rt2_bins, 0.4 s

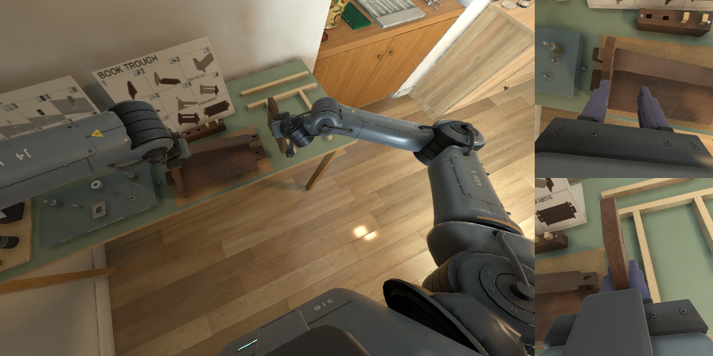R 605 -228 138, 74 -1 -67, -2 -100 0, 18. L 572 141 191, 42 14 -90, -2 -99 -16, 44. Base. Camera 210 -21 703, 33 -14 -93, -39 -92 0

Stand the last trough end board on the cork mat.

0 128 128 128 128 128 128 255 128 128 128 128 128 128 136 107 157 128
